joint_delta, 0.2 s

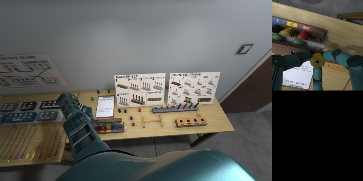R joints -8 49 28 -23 -110 -37, 552 21 955, 0 0 -100, 73 68 0, 26, tips 0 -22 152, 19 11 152, -18 10 152. Torso joints 838. Base. Head -35 52. Camera 91 -43 1726, 51 -35 -79, -57 -82 0

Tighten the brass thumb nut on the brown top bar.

R500499503500498499506t500498499i503502499m497502499 B500500500 E500500
